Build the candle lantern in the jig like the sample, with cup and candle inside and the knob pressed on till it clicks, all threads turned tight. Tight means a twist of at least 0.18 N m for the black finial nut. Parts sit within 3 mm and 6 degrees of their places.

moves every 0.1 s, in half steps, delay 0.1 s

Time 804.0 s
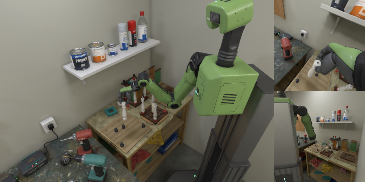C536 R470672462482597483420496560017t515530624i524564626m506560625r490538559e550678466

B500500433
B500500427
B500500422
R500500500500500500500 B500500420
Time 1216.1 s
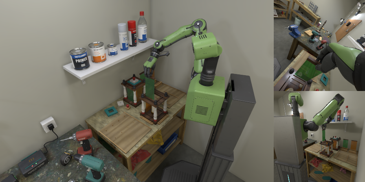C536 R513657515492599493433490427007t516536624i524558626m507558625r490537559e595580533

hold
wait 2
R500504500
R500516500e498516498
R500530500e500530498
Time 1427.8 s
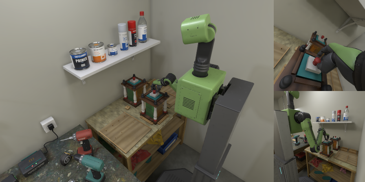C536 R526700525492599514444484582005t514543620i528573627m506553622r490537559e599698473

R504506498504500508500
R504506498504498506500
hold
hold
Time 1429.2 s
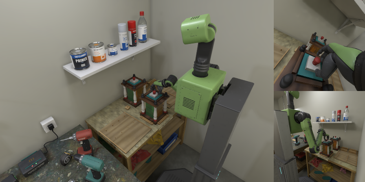C536 R526701525488598516445480581044t512521621i531590626m508571624r490537559e603697472

Rt500498503i493498499m498516501
Rt500495503i493501499m497514501
Ri495501499
Rt500498501m498503500
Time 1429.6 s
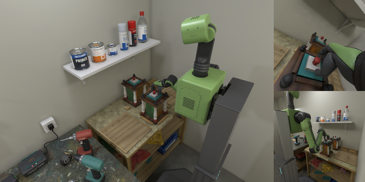C536 R526701525488598516445480581051t512521623i524584626m506590625r490537559e603697472

Rm499501500
R500498500t503487500i502502500m501494500r500502505
R500488500500502500500t503479500i502510500m502502500
R500476500t502473499i502518500m502511500
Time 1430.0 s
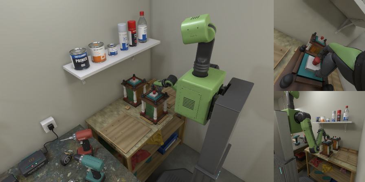C536 R526700525488598516445480581064t514510625i523588625m506590625r490539563e603697472

R500468500500504500500t501478498m501516500r500501504
R500464500
R498462500500504500500t500494499i500504499r500501502
R500464500
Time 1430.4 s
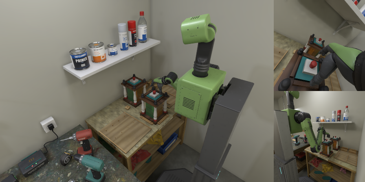C536 R526694525488598517447480582096t515489623i524603625m507605625r490540566e600697475

R500476498500502500500
hold
hold
hold
hold
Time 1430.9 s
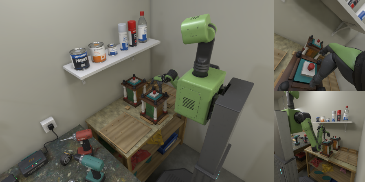C536 R526690525488598517448480583096t515488623i524605625m507606625r490540566e596697478

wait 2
R500500500
R500496500
R500484500e500484500
R500468500e502468500
R500454500e500456502
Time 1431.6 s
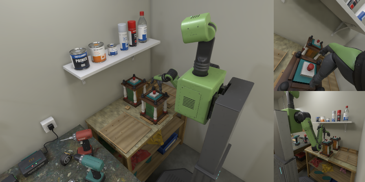C536 R526687525489598517448480583096t515488623i524605625m507606625r490540566e596696478

R500446500e492454506
R500446500e494454504
R500452500e498456502
R500458500e500456500
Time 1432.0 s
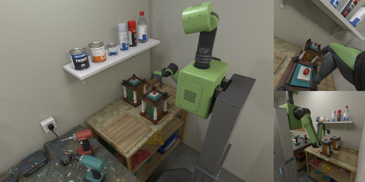C536 R526676525489598517448480583096t515488623i524605625m507606625r490540566e595686478

R500458500e500456500
R500456500e500456500
R500460500e504456498
R500472500e512460493
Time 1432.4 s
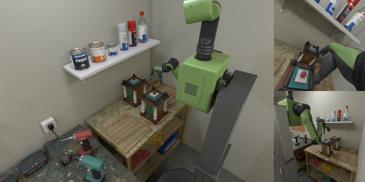C536 R526667525489598517448480583096t515488623i524605625m507606625r490540566e595677478

R500488500e510478494
hold
hold
hold
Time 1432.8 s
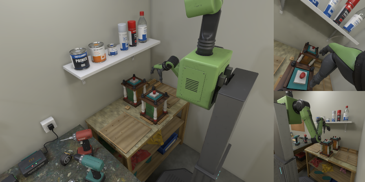C536 R526665525488598517448480583096t515488623i524605625m507606625r490540566e596671477

R500498500
hold
hold
hold
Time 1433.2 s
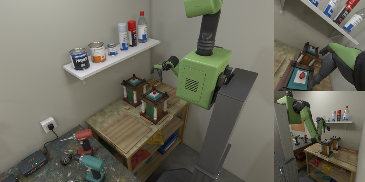C536 R526665525488598517448480583096t515488623i524605625m507606625r490540566e596672478

hold
hold
hold
hold
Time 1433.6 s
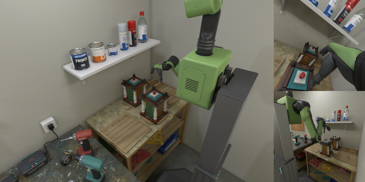C536 R526665525488598517448480583096t515488623i524605625m507606625r490540566e596672478

hold
hold
hold
hold
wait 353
done
